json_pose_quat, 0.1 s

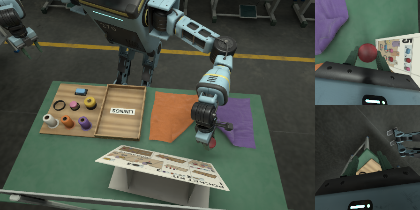R 407 -342 182, 0 1 -100, -97 26 0, 56. L 465 663 126, 3 35 -94, 100 -8 0, 49. Base. Camera 834 583 920, -48 -22 -85, -42 91 0
{"right": {"position": [0.407, -0.342, 0.182], "rotation": [0.003, -0.608, 0.794, 0.002], "gripper": 0.056}, "left": {"position": [0.465, 0.663, 0.126], "rotation": [0.120, -0.723, -0.668, -0.132], "gripper": 0.049}, "base": [0.000, 0.000, 0.000]}

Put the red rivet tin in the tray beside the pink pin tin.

{"right": {"position": [0.407, -0.343, 0.182]}, "left": {"position": [0.474, 0.608, 0.124], "rotation": [0.109, -0.768, -0.617, -0.137], "gripper": 0.045}}
